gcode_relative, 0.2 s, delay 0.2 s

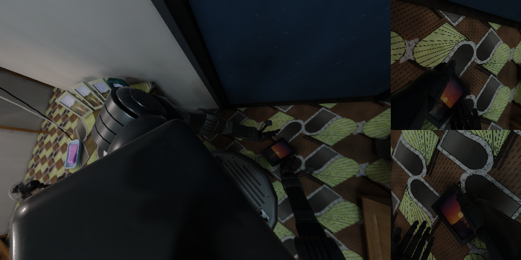R 390 -11 93, 18 89 -42, 36 -46 -81, 30, tips 55 104 74, 27 143 97, 4 153 102, -18 145 97, -40 123 85. L 431 25 126, 18 -90 -40, -47 -43 77, 28, tips 56 -104 74, 27 -143 97, 4 -150 106, -17 -144 98, -40 -122 85. Base. Head 55 60. Camera 253 55 1011, -16 41 -90, 72 -57 -39

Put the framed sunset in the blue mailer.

T1 G91 G1 X0.0 Y0.0 Z0.0 A0.0 B0.0 C0.0 S30.0
T2 G91 G1 X-7.1 Y0.6 Z2.5 A-0.9 B1.0 C0.5 S28.1
